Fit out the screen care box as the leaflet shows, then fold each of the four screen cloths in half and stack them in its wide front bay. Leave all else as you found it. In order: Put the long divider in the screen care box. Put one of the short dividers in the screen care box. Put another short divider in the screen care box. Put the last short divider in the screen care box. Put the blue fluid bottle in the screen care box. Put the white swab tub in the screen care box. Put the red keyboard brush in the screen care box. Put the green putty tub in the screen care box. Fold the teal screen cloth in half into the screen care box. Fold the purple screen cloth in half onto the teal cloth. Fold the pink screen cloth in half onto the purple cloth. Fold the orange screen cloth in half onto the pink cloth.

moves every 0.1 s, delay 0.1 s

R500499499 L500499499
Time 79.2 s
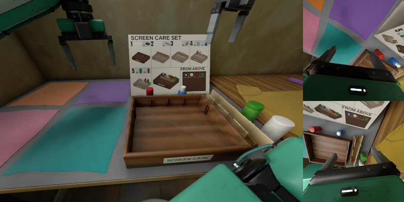C535 R561509351500600500590500544110e620492290 L453526342500600501590500544110e397513280 E474535

E489503
E464510
R499499498 L499499498 E433519
E410526
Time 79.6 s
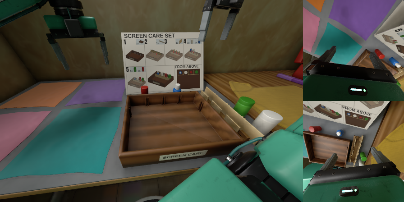C537 R546508358499600500584500555110e612491305 L439526336500600501583500555110e391512267 E466537

E407527
E426521
hold
hold
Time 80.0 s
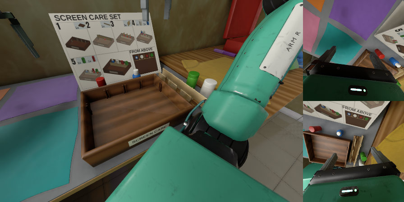C543 R501506367499600500561500579110e581489338 L408524310500600501560500580110e385511229 E447543

hold
hold
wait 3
E505500
E524499
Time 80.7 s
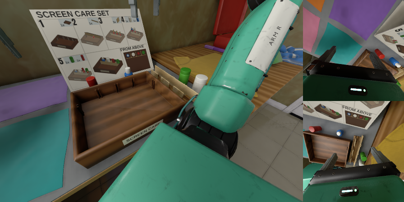C543 R498506367499600500559500581110e578489340 L406524308500600501559500581110e385510227 E446543

E554498
E588496
E617495
E638494
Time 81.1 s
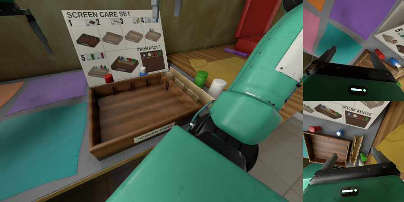C543 R523506365499600500573500569110e597489324 L422524324500600501573500569110e386511248 E456543

E647494
E645494
E630494
E607495
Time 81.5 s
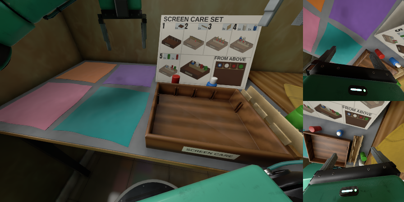C541 R602507321500600500600500507110e634490242 L498524353500600501600500507110e423511316 E496541

E574497
hold
hold
hold
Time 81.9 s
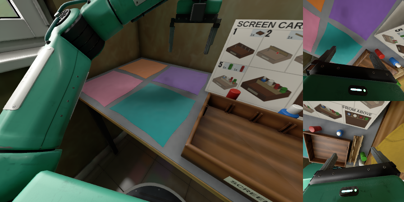C540 R625507285500600500597500476110e631490200 L536525347500600500597500476110e454511336 E514540

hold
hold
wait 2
R497510489500504500487
R495521479500507500474
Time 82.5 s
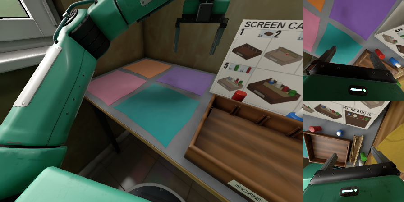C540 R626507283500600500597500474110e631491197 L538525347500600500597500475110e455511337 E514540

R495525474500508500500
R495524475500509499486
R495524476500509499500e498511473
R495524476500508500488e495509472
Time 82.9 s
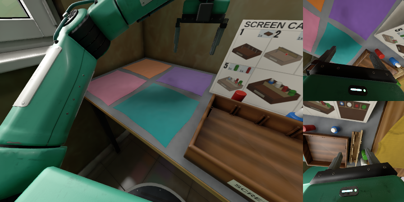C540 R624519273500600501592500462071e634499185 L538525347500600500597500475110e455511337 E514540

R494524475500508500500e499515475
R495524476499509500487e498515476
R495525475499509500500e496515475
R494524475500508500487e496515474
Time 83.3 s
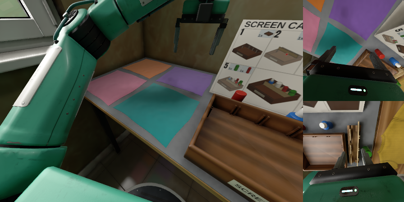C540 R622530262500600500587500450046e632505173 L538524347500600500597500475110e455511337 E514540

R495524475500508500500e488509472
R496522477500508500500e482504473
R496514485500505500500e489504484
hold
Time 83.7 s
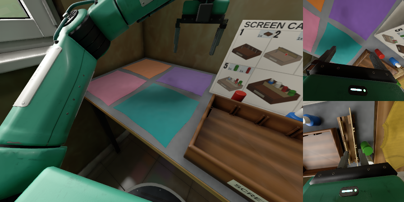C540 R621541253500600501580500440033e627509163 L538525347500600500597500475110e455512337 E514540

hold
hold
hold
hold
R499498499
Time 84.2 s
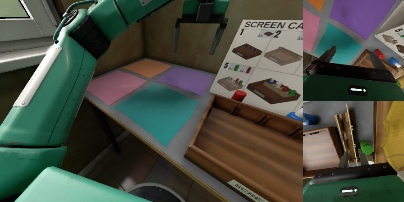C540 R620541252500600500580500440033e627509163 L538525347500600500597500475110e455511337 E514540

R498498499
R498498499
hold
hold
R500512498500501500494
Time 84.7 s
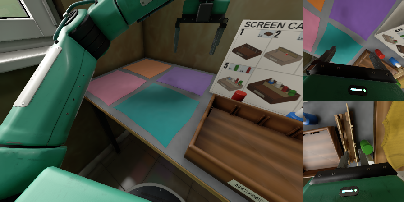C540 R620541252500600500580500440033e627509163 L538525347500600500597500475110e455511337 E514540

R500526497500501500489
R500531497
R500529498500501499500
R499526498
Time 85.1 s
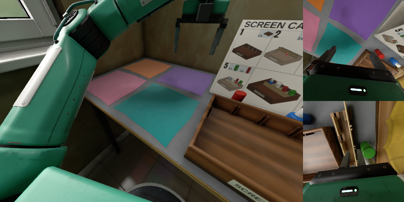C540 R621552252500600500579500439022e629515161 L538525347500600500597500475110e455511337 E514540

R499522499500500500500
R499520499
R499519499
R499511499
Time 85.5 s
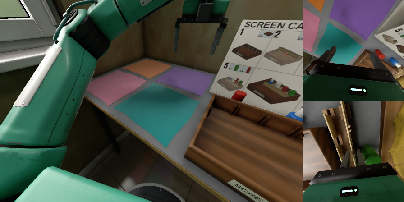C540 R621562251500600500579500439022e630518160 L538525347500600500597500475110e455511337 E514540

hold
hold
R499499500500500500478
hold
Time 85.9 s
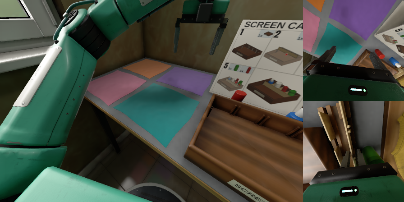C540 R621564251500600500579500439022e631518160 L538525347500600500597500475110e455511337 E514540

hold
hold
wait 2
R499494499
R499490499
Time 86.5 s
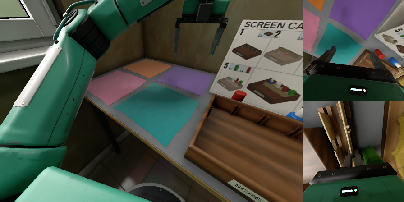C540 R621564251500600500579500439009e631518160 L538525347500600500597500475110e455512337 E514540

R499488499
R499487499
R499478500
R499467501
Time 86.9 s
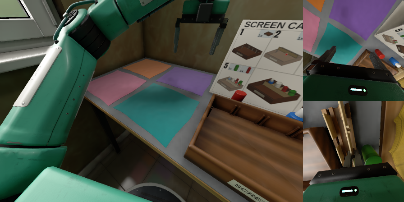C540 R621558251500600500579500439009e630516160 L538525347500600500597500475110e455511337 E514540

R498462500
R496464501500499500500
R491476507500492500500
R485488514500486500500
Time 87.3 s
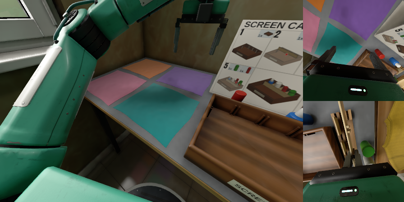C540 R620543252500600500580500441009e629510164 L538525347500600501597500475110e455511337 E514540

R482494517500483500500
R481495517500482500500 L500500499500500500496
R481496516500481500500 L502501496500501500500
R481498515500481501500 L504502494500502500492e502495497
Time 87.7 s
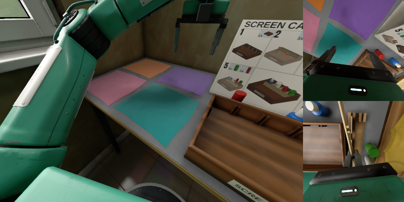C540 R613541260501600499593499463009e633506173 L538525347500600500597500475106e455512337 E514540

R482500515501482501500 L505502493500503500500e501493496
R482500515501482500500 L505502493500503499496e502494496
R481499515500481500500 L506503494500503500500e503495496
R480499515500481501500 L505502494500503500495e504494496
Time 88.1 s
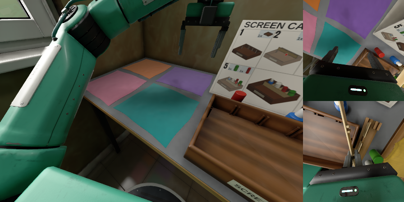C540 R606541266501600500599499487009e634504179 L540526345500600500596500471097e456509336 E514540

R482500514500482501500 L506502493500503500500e504495496
R482500515501481500500 L506503493500503500496e504496496
R481499515501481500500 L506502493500503499500e503494496
R480499515500482500500 L505502493500503499496e503494496
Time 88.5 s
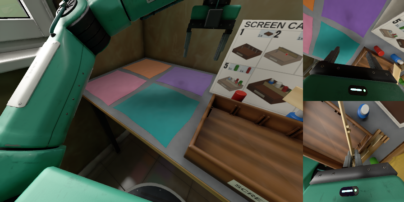C540 R597541273501600500598499520009e634497191 L544528342500600500594500466088e457506333 E514540

R481500515500482501500 L505502493500503500500e504495495
R482500515500481501500 L505503493500503500495e505495495
R482500515500481500500 L506503493500503500500e505494495
R481499515501482500500 L505502493500503500496e505495496
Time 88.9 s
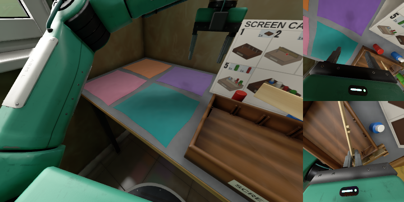C540 R590541280500600499589500546009e633492200 L547529339500600500593500462079e459503331 E514540

R481499515501482500500 L505502494500503500500e506498498
R482500514500482501500e500495525 L506503494500503500495e506501499
R485506513500484501500e503499525 L506503493500503500500
R488511510500487500500e503501520 L506503493500503500496
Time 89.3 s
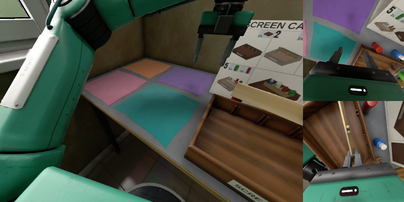C540 R582542287500600500573500568009e632489210 L550531337500600500591500458070e461503330 E514540

R489513508501489500500 L506502493
R490512508501490500500e505504518 L505502494500502499500
R494507505500493500500 L502501496
L500500498499501500500
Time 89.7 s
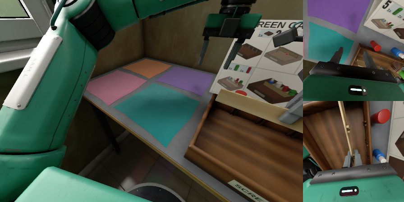C540 R578547291500600500561500579009e634490217 L552532334500600500589500455066e463503330 E514540

hold
hold
R499499499
hold
L498499499
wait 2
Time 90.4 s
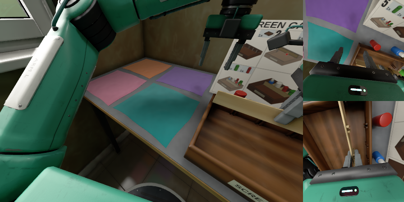C540 R578548291500600500560500580009e634490217 L552532334500600499589500455066e463503330 E514540

hold
E492500
E470500
E437500
E404500
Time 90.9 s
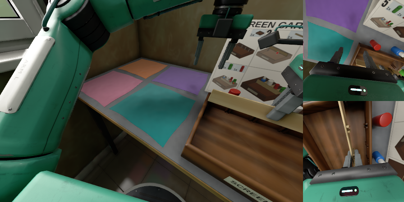C540 R571548299500600500551500586009e634490231 L541532339500600500593500464066e453503325 E508540

E379500
E370500
E376500
E398500
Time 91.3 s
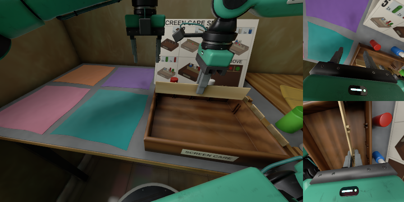C540 R527548325500600500501500600009e616490298 L481532344500600500599500516066e412503288 E478540

L499499498 E432500
hold
hold
L500499499
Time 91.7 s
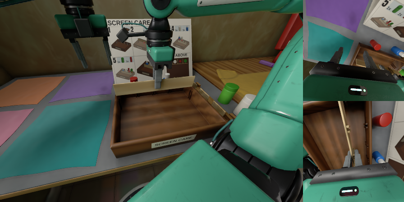C540 R505548328500600500478500598009e597490323 L456532336500600500592500538066e401503266 E465540

hold
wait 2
R502501500
R503504501
R502506500
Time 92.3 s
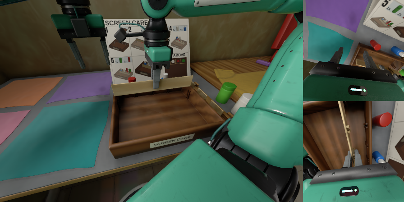C540 R505548329500600500478500598009e598491324 L455532336500600500592500539066e401503266 E464540

R501507499
R500507499
R500506499
R500503499
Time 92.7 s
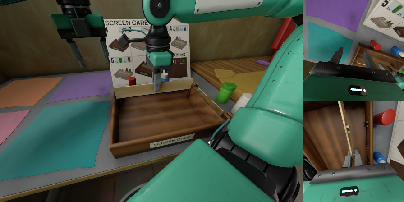C540 R505552329500600500478500598009e598492324 L455532336500600500592500539066e401503265 E464540

hold
hold
R500501498
R500503498
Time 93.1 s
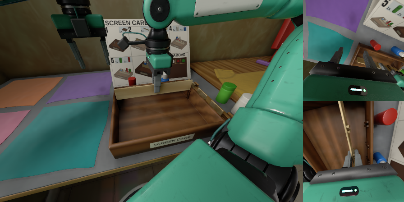C540 R506553329500600500478500598009e598492324 L455532336500600500592500539066e401503265 E464540

R500503499
R500503499
R500503499
R499503499
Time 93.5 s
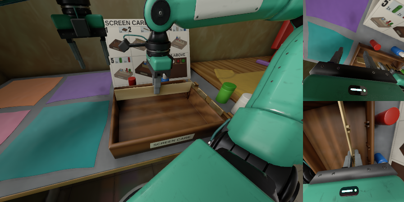C540 R506554329499600500478500598009e598493325 L455532336500600500592500539066e401503266 E464540

R499502499
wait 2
R500499499
R500498500
hold
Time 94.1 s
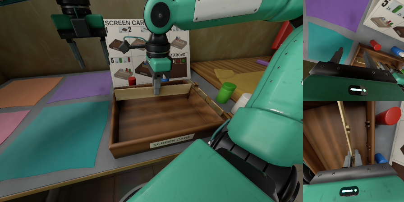C540 R506555329500600500478500598009e598493325 L455532336500600500592500539066e401503266 E464540

R500498499500501500500
R500500499
R500502499
R500503499
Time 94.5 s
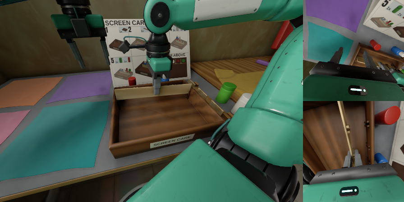C540 R506555329499600500479500598009e598493325 L455532336500600500592500539066e401503266 E464540

R500503499
R500504499
R499504498
hold
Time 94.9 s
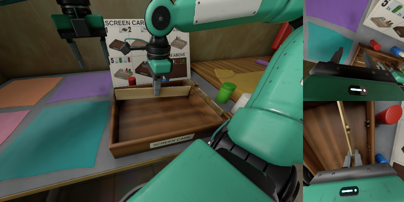C540 R505556329499600500479500598009e598493326 L455532336500600500592500539066e400503266 E464540

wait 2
R500500498
R500498498
R500496498501499498500
R500494498501499497500
R500494499501500496500
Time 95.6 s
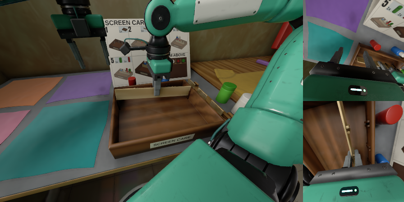C541 R506555329501600500478500598009e597492325 L455532336500600500592500539066e401503265 E464540

R500495499501500497500
R500495499501500497500e494498503
R500495499501500497500e494501506
R500497499
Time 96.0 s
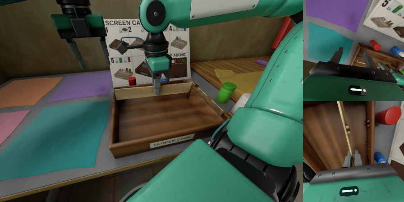C540 R506553329506600501478500598009e595491325 L455532336500600500592500539066e401503266 E464540

hold
hold
R500501499
R500502499
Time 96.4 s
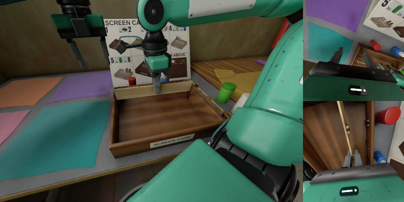C540 R506553329507600502478500598009e595491326 L455532336500600500592500539066e401503265 E464540

R500503499500500499500
R500503499
R499503499
R500502499501500499500
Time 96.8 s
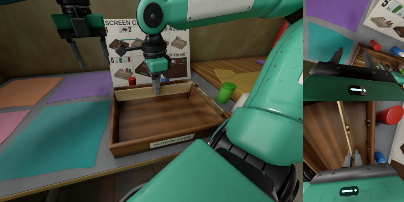C540 R506555329507600501478500598009e594491326 L455532336500600500592500539066e401503265 E464540

R500501499
hold
hold
R500504499
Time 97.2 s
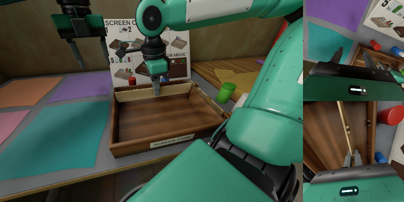C540 R506555329508600502478500598009e593490326 L455532336500600500592500539066e401503265 E464540

R500508499
R500510499
R500510499
R500511499
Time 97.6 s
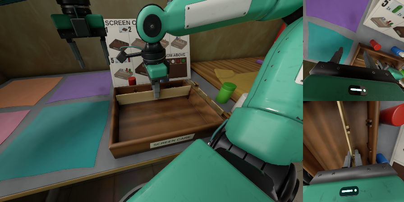C540 R506560329508600502478500598009e593491327 L455532336500600500592500539066e401503266 E464540

R500510498
R499507498
R500505499
R500505499
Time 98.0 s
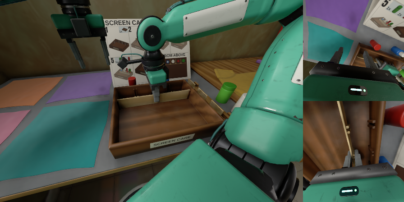C540 R506563329508600502478500598009e592491328 L455532336500600500592500539066e401503266 E464540

R500507499
hold
R500507499499500500500
hold
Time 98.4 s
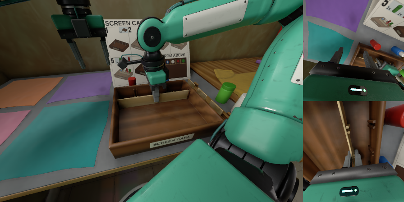C540 R506563329508600502478500598009e592491329 L455532336500600500592500539066e401503266 E464540

hold
R500505499
R500503499
R500501499
R500499499
R500497499
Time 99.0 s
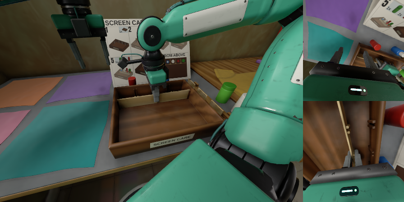C540 R506563329508600502478500598009e592491328 L455532336500600500592500539066e401503266 E464540

R500495499
hold
hold
hold
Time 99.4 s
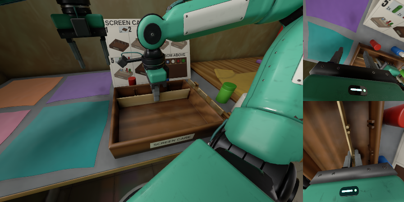C540 R506562329508600502478500598009e593491328 L455532336500600500592500539066e401503265 E464540

R500502499
R500505499
R500506499
R500507499
R500510499
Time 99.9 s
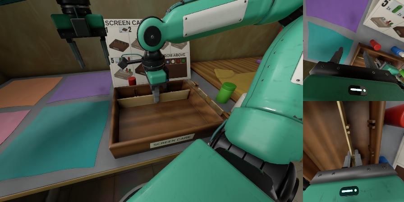C540 R506563329508600502478500598009e592491329 L455532336500600500592500539066e401503266 E464540

R500512499
R500511499
hold
hold
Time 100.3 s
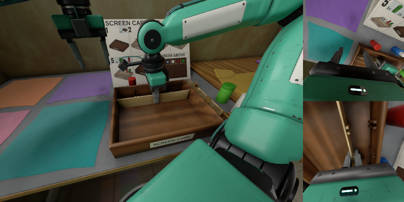C540 R506565329508600502478500598009e592492329 L455532337500600500592500539066e401503266 E464540

R501504499
R501502499
R501499499
R500496499
R500493499
